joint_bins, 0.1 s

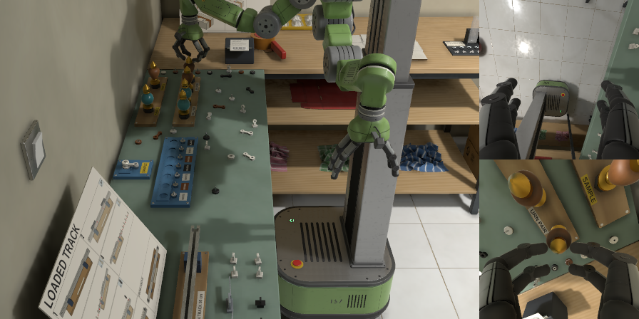R joints 17 19 14 77 125 141 137, 539 -334 98, 1 0 -100, 88 -48 1, 30, tips 19 -23 131, 18 23 131, -18 22 131, -18 -22 130. L joints 94 -30 88 58 110 159 -160, 54 565 210, 0 0 -100, 100 7 0, 126, tips 18 74 147, 18 -74 147, -18 -74 147, -18 74 147. Torso joints 753. Base. Camera 348 1728 1016, 0 -83 -56, -100 0 -1

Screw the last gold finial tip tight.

128 129 131 123 131 125 93 59 128 128 128 128 128 128 128 129 128 128 128 128 128 128 128 128 128 128 128 255 128 128 128 128 128 128 128 128 128 128 128 128 128 128 128 128
